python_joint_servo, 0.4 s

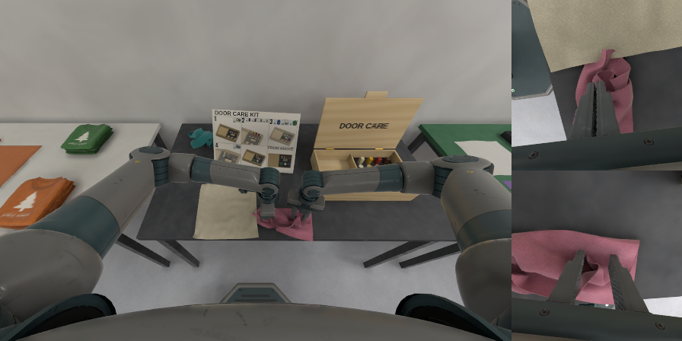R joints 65 40 -106 113 58 -70 -84, 458 -186 22, 0 0 -100, -24 -97 0, 37. L joints 64 11 -101 102 61 -81 6, 451 -41 47, 0 0 -100, 100 0 0, 2. Torso joints 852. Base. Head 0 52. Camera 131 -1 770, 61 0 -79, 0 -100 0
right.servo_j([1.134, 0.695, -1.843, 1.978, 1.011, -1.229, -1.469])
right.gripper.move(0.037)
left.servo_j([1.115, 0.198, -1.755, 1.784, 1.068, -1.414, 0.097])
left.gripper.move(0.002)
torso.move(0.852)
base.move(0.000, 0.000, 0.000)
head.move(0.000, 0.906)

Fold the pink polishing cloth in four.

right.servo_j([1.131, 0.696, -1.844, 1.987, 1.005, -1.231, -1.461])
right.gripper.move(0.021)
left.gripper.move(0.001)
